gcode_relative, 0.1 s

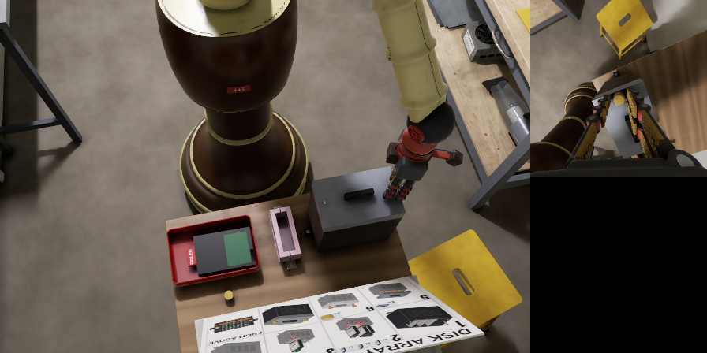R 557 319 218, -1 -1 -100, 95 -31 0, 33. Base. Camera 978 -26 1260, -42 5 -90, 15 99 -2

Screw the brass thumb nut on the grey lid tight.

G91 G1 X0.5 Y0.2 Z0.0 A0.0 B-0.1 C12.6 S33.3
